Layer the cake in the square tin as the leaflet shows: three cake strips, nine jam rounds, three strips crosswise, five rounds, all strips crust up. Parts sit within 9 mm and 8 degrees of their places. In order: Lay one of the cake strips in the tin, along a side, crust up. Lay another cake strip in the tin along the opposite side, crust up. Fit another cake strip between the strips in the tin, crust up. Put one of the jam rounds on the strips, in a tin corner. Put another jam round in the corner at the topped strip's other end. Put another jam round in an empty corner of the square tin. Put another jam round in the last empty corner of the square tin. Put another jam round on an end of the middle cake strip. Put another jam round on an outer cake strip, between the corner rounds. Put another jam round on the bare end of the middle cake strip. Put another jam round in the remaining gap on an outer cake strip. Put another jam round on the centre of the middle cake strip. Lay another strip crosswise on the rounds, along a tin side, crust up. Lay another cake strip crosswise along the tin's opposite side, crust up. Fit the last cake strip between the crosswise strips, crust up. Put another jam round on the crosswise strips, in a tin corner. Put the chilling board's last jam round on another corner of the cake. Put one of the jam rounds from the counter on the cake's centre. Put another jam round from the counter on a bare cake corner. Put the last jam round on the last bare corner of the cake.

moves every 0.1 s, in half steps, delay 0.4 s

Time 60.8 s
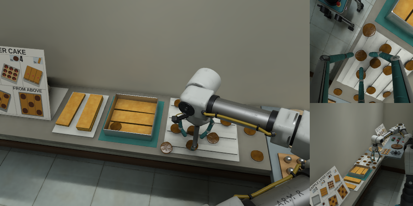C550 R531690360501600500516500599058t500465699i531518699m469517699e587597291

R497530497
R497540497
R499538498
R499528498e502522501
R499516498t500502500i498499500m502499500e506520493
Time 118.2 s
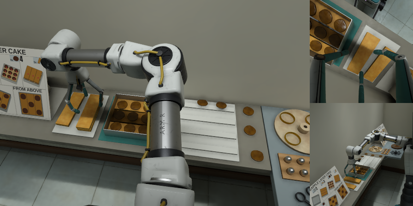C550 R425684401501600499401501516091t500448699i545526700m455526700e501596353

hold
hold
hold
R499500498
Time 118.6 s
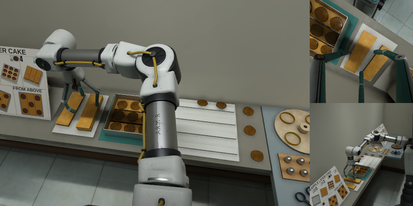C550 R422684402501600499401501516091t500448699i545526700m455526700e499596354

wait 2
R499514498
R499530498500498500500
R499544498
R499544498
R499540498
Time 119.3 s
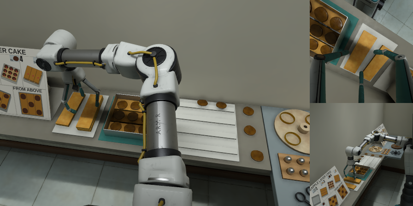C550 R422684402501600499401501517091t500448699i545526700m455526700e499596354

R499532498t500503500i498499500m502499500
R498520499t500509500i493496500m507496500
Rt500512500i490494500m510494500
Rt500512500i490494500m510494500
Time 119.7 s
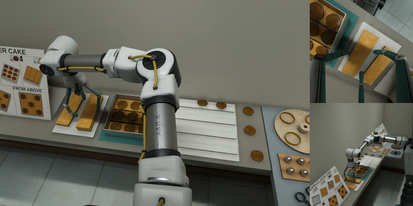C550 R422691402500600499401501516091t500448699i545526700m455526700e499600354

Rt500499500i490494500m499500500
Rt500504499i497496499m503496499
Rt500505499m504495499
R499496498t500508499i497497499m507496499
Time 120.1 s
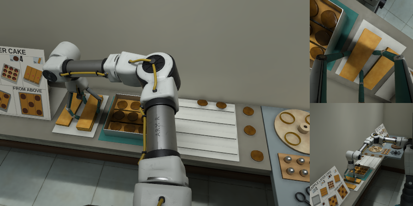C550 R422696402500600499401501516078t500455699i540523700m460523700e499603354

R499492498i495496499
R499484498t500506500m504497500e496486499
R499478498e496484499
Re496488499
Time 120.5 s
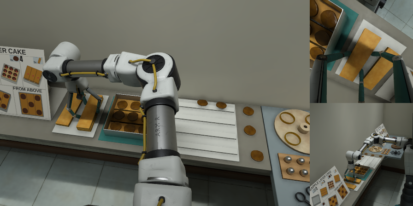C550 R422696402500600499401501516072t500456699i535522699m463521699e499603354

R499488498
hold
hold
hold
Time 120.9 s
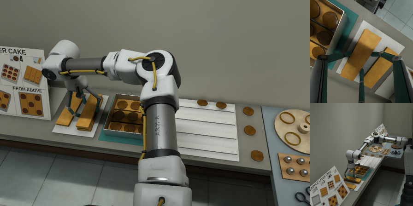C550 R422693401500600499401500516069t500458699i534521699m466521699e499601354

R499478498
R507458498
R537452494
R572462487
R600478482t500507499i495495500m504495499
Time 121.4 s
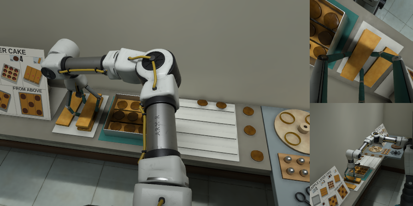C550 R422692401500600499401500516068t500458699i533521699m466521700e499600354

R613490481e607484480
R614496479e604486475
R609496480e599490471
R590496483e580496474
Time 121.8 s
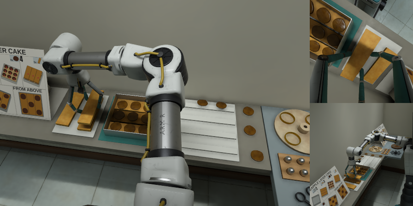C550 R428686401500600500401500516067t500459699i533521699m466521700e506597353

R568498487
R535498493
R514498495
hold
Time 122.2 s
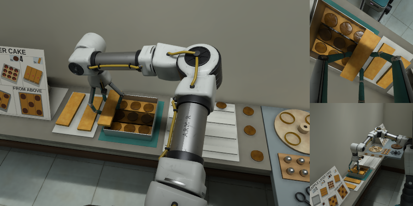C550 R449685398500600500401500516065t500459699i531520699m467520699e525594349

hold
hold
R497520497
R497540497
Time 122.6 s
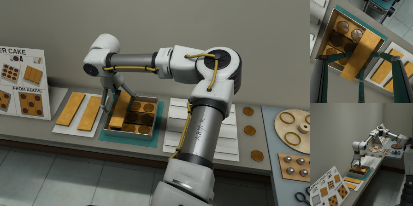C550 R458685396500600500401500516064t500460699i531520699m467519699e533593346

R497550497
R498542499t500504500i498497500m502498500
R498526499t500501500i499499500m501499500
Rt500499500i501500500m499500500
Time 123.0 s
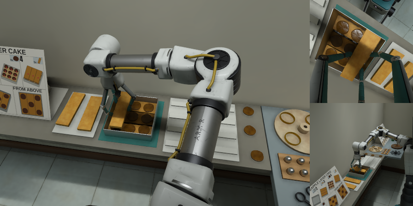C550 R458687396500600499401500516064t500460699i531520699m467519699e533594346

Rt500499500i501501500m499501500
Rt500498500i502501500m498501500
Rt500498500i503501500m497501500
Rt500494500i507503500m494503500
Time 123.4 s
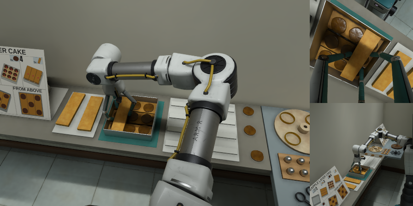C550 R458694396500600499401501516065t500459699i531520700m467520699e532599347

Rt500494500i508503500m493503500
Rt500496500
Rt500499500
Rt500501500
Ri501500500
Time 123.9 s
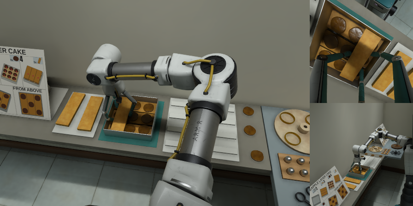C550 R458694396500600499401500516073t500455699i535522700m464522699e532599347

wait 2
R503492497504500516500
R507486496506500531500i500499500m501500500e575516469
R516482496507500543500t500505500i494496500m506496500e600520453
R514482495507500543500e594528451
R507488498504500530500t500506499i493496499m506496499
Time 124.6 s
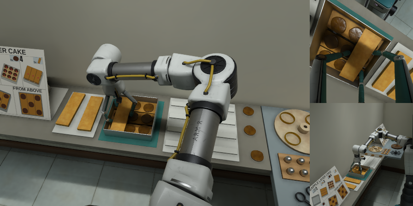C550 R458694396500600499401501516083t500452699i541524700m459524699e532599347

R498496499t500506499i494497499m506497499
R489498501t500506499i494497499m506497499
R487500501t500501501i500500501m500500501
R488500499t500501501i499499501m501499501
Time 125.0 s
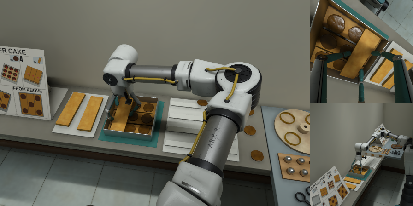C550 R459692396479598503404478515073t500456699i537521700m464521699e547602341

R490500497t500499501i501500501m499500501
R492500498t500504499i494497499m505497499
R492500498t500505499i494497499m506497499
Rt500506499i494496499m506497499
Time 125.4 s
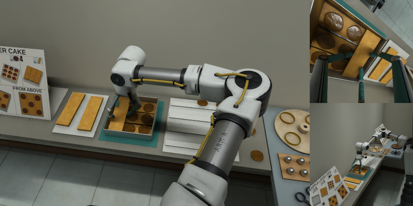C550 R458691396473596504405472515061t500461699i531518699m469518698e550604339

R494500498t500501501i504502501m496502501
R496498499i506503501
Rm495503501
hold
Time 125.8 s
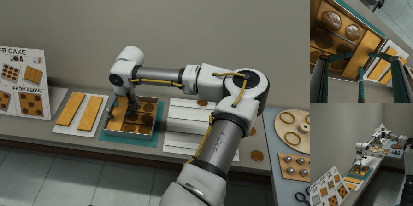C550 R457692396473596504405472515054t500463699i527516699m472516698e549604340

hold
R505476497
R504456499t500498500i502501500m498501500
R474448505499502496500t500492500i507504500m493504500
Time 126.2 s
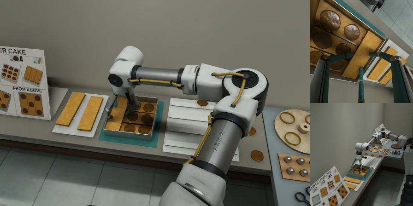C550 R456692396473596504405472515059t500464700i531518700m469518699e549604340

R430458512497502489500t500487500i512507500m488507500e425468538
R393476520497502482500t500487500i512507500m488507500e381470556
R376490522497502481500e357476558
R371496523497504481500
R371498523497504481500
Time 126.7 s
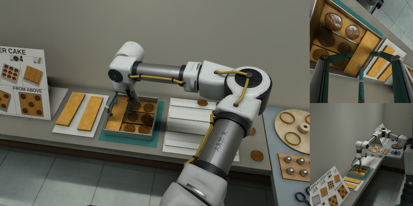C550 R456686397473596504405473516065t500461700i534519700m466519699e548601340

R371500523497504481500
R373500523499504481500e329512518
R373500523501504482500e321512503
R378498523500502484500e321520488
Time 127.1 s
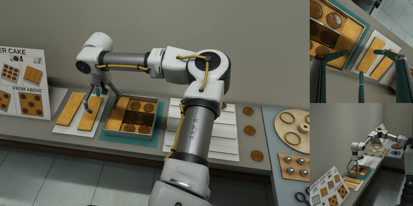C550 R437684401484599502403484518092t500448700i545526700m455526699e524597350

R398498518e351524482
R424498514
R459498507
hold
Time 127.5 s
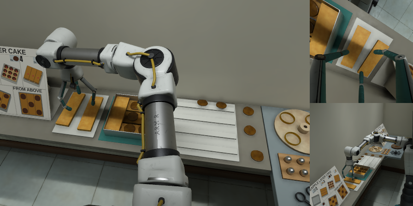C550 R415684405496600500402496520092t500448700i545526700m455526699e493598354

hold
hold
hold
hold
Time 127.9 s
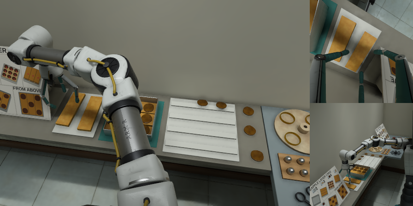C550 R399684408500600499402501520092t500448700i545526700m455526699e471602351

hold
hold
R503496497
hold
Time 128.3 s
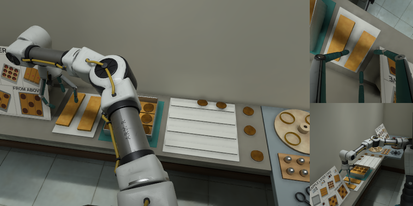C550 R399684408500600500402500520092t500448700i545526700m455526699e471602351

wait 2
R499520498
R499540498
R499560498
R501562498
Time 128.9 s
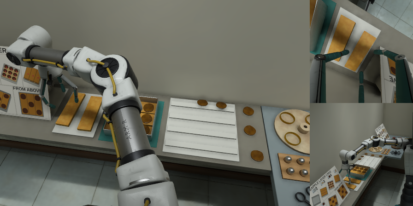C550 R400684408500600500402500520092t500448700i545526700m455526699e471602351

R499552498e490530499
R499540496t500503500i498499500m502499500
R499522496t500508500i493496500m507496500
R499510498t500512500i490494500m510494500
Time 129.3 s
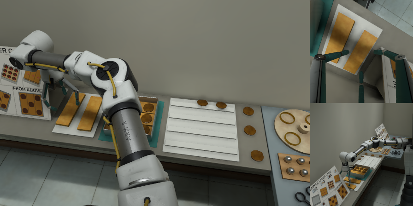C550 R399690408500600500402500520092t500448700i545526700m455526699e471605351

R501502498t500512500i490494500m510494500
R501500498t500499500i490494500m499500500
Rt500504499i496496499m504496499
Rt500505499m505495499
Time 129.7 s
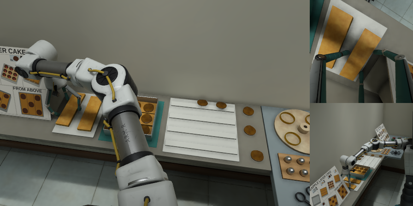C550 R399698408500600500402500520086t500452700i543525700m457525699e470609351

R501496498t500508499i496497499m507496499
R501492498i495496499
R499484498m504497499
R499478498i496495499m502497500
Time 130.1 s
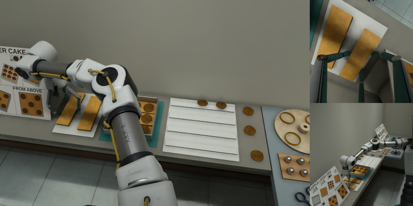C550 R399699408500600500402500520073t500455700i535522700m463522699e470610351

hold
R501488498
R501494498
hold
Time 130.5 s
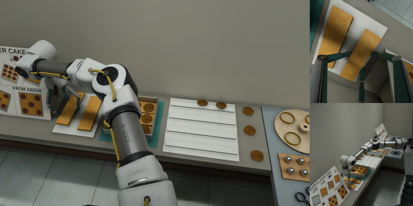C550 R399697408500600500402500520069t500457699i533521699m466521699e471609351

hold
R499474498
R503452497
R529438491e535460508
